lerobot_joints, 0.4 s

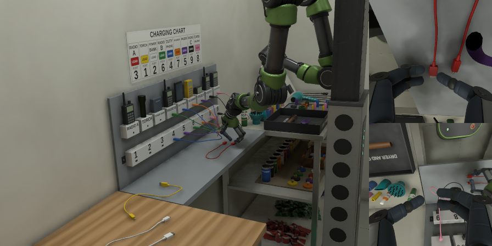R joints 18 -24 135 -34 -86 -108, 338 -358 219, 23 0 -97, 1 100 0, 21, tips 0 -19 130, 12 19 130, -12 18 130. L joints -47 8 71 -21 -44 -128, 421 -144 19, -7 -20 -98, 98 -18 -4, 21, tips 0 19 130, 12 -18 130, -12 -19 131. Torso joints 816. Base. Camera -281 1555 646, 48 -83 -27, -87 -49 -6
{"right_j1.pos": 17.6, "right_j2.pos": -23.9, "right_j3.pos": 134.8, "right_j4.pos": -34.4, "right_j5.pos": -86.1, "right_j6.pos": -107.8, "right_grip.pos": 17, "right_thumb_x.pos": 0.0, "right_thumb_y.pos": -19.5, "right_thumb_z.pos": 129.6, "right_index_x.pos": 11.5, "right_index_y.pos": 19.1, "right_index_z.pos": 130.3, "right_middle_x.pos": -11.5, "right_middle_y.pos": 18.5, "right_middle_z.pos": 130.3, "left_j1.pos": -47.1, "left_j2.pos": 8.3, "left_j3.pos": 70.7, "left_j4.pos": -20.7, "left_j5.pos": -43.5, "left_j6.pos": -127.9, "left_grip.pos": 16, "left_thumb_x.pos": 0.0, "left_thumb_y.pos": 19.4, "left_thumb_z.pos": 129.8, "left_index_x.pos": 11.5, "left_index_y.pos": -18.1, "left_index_z.pos": 130.2, "left_middle_x.pos": -11.5, "left_middle_y.pos": -18.7, "left_middle_z.pos": 130.7, "t1.pos": 816.2, "forward.pos": 0.0, "left.pos": 0.0, "turn_left.pos": 0.0}

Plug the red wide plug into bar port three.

{"right_j1.pos": 17.6, "right_j2.pos": -23.9, "right_j3.pos": 134.8, "right_j4.pos": -34.4, "right_j5.pos": -86.1, "right_j6.pos": -107.8, "right_grip.pos": 17, "right_thumb_x.pos": 0.0, "right_thumb_y.pos": -19.4, "right_thumb_z.pos": 129.7, "right_index_x.pos": 11.5, "right_index_y.pos": 19.0, "right_index_z.pos": 130.2, "right_middle_x.pos": -11.5, "right_middle_y.pos": 18.4, "right_middle_z.pos": 130.4, "left_j1.pos": -46.5, "left_j2.pos": 9.7, "left_j3.pos": 65.0, "left_j4.pos": -20.8, "left_j5.pos": -38.3, "left_j6.pos": -128.7, "left_grip.pos": 16, "left_thumb_x.pos": 0.0, "left_thumb_y.pos": 19.4, "left_thumb_z.pos": 129.8, "left_index_x.pos": 11.5, "left_index_y.pos": -18.2, "left_index_z.pos": 130.2, "left_middle_x.pos": -11.5, "left_middle_y.pos": -19.3, "left_middle_z.pos": 130.5, "t1.pos": 816.2, "forward.pos": 0.0, "left.pos": 0.0, "turn_left.pos": 0.0}
